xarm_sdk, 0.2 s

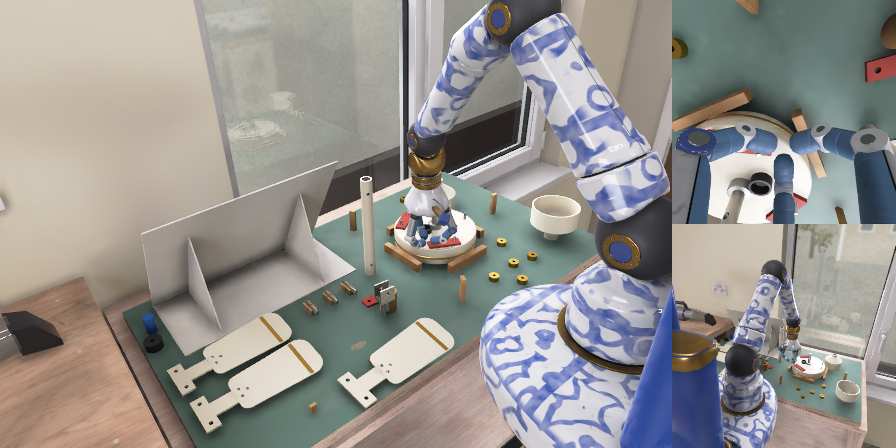R 495 -44 103, 1 -4 -100, 79 61 -1, 13, tips 0 -15 132, 12 7 132, -13 7 132. Base. Camera -172 625 733, 72 -47 -52, -58 -81 -8
arm.set_servo_cartesian([494.9, -44.5, 102.7, -179.3, 2.3, 127.4])
arm.set_gripper_position(80)
arm.move_thumb(0.0, -15.2, 132.1)
arm.move_index(12.5, 7.2, 132.2)
arm.move_middle(-12.8, 7.1, 132.2)
base.move(0.0, 0.0, 0.0)

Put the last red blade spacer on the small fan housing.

arm.set_servo_cartesian([492.3, -33.5, 100.5, -179.3, 2.3, 136.6])
arm.set_gripper_position(30)
arm.move_thumb(0.0, -11.9, 131.6)
arm.move_index(8.6, 5.2, 132.4)
arm.move_middle(-8.9, 5.2, 132.4)
base.move(0.1, 0.0, 0.0)
